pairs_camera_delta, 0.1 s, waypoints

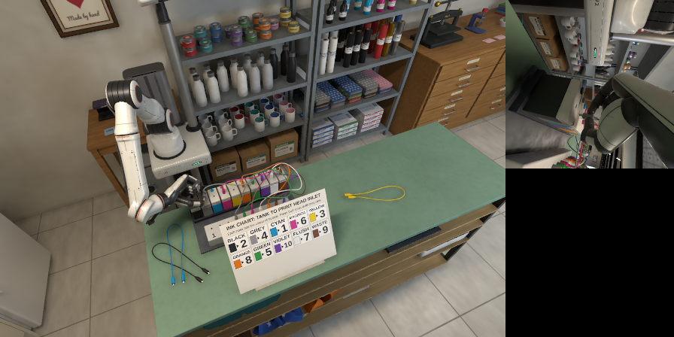R -206 120 1248, 88 23 41, -9 -77 64, 0, tips 24 52 155, 26 79 157, 9 65 88, -14 62 78, -32 60 71. Base. Camera 1960, -7 -68 -73

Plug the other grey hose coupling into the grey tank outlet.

position x=-5 y=+2 z=+1 rotation rx=+0.0 ry=-0.1 rz=+0.0 grip=+1 thumb thumb_x=+4 thumb_y=+21 thumb_z=-12 index index_x=+4 index_y=-20 index_z=-12 middle middle_x=+0 middle_y=-1 middle_z=+1 ring ring_x=-1 ring_y=+0 ring_z=+1 little little_x=+1 little_y=-1 little_z=+1 | base forward=+0 left=-1 turn_left=+0.0
